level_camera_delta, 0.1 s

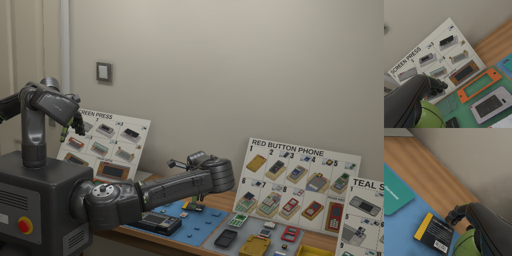R 58 691 1572, -1 100 -1, 25 1 97, 72, tips 15 3 124, 23 90 125, 6 91 125, -10 40 66, -22 39 60. L -431 480 1651, 0 100 0, -41 0 -91, 96, tips 15 12 123, 21 -106 124, 4 -106 125, -13 -107 122, -28 -104 102. Base. Camera 726, 1 25 97, 100 -6 0

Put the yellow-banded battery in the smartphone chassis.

R505504508500499499499t500500500i500500500m500500500r499500499l500500499 L500500500 B500500500
